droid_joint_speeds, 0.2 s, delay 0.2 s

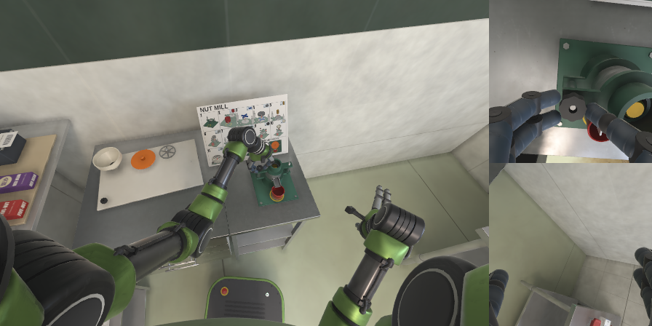R joints 29 -21 141 0 -108 0, 387 -391 247, 69 -38 -62, 55 -30 78, 126, tips 0 -75 146, 12 74 147, -12 74 147. L joints -20 22 78 33 -76 124, 591 -27 135, 0 -2 -100, 27 -96 2, 24, tips 0 23 145, 12 -19 146, -12 -16 145. Torso joints 825. Base. Camera 102 4 918, 55 4 -84, 7 -100 0

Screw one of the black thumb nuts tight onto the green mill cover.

[0.00, 0.00, 0.00, 0.00, 0.00, 0.00, 0.00, 0.000, 0.000, 0.000, 0.000, 0.000, 0.000, 0.000, 0.000, 0.000, 0.23, 0.18, -0.27, 1.19, -0.65, -1.99, 0.97, 0.000, -0.048, -0.017, 0.000, 0.036, -0.013, 0.000, 0.034, -0.012, 0.000, 0.000, 0.000, 0.00]
